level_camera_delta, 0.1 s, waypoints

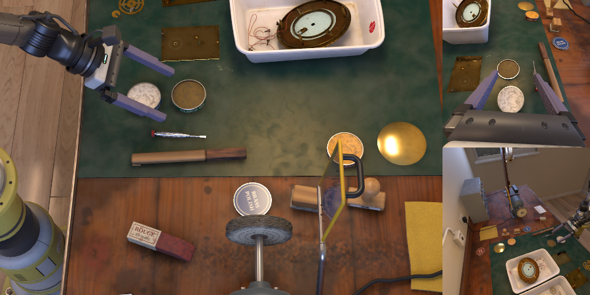R -154 1095 618, 75 65 -10, -13 0 -99, 80. Camera 1146, -4 91 42, 100 5 0

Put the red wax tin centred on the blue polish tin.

R574485476500500500500
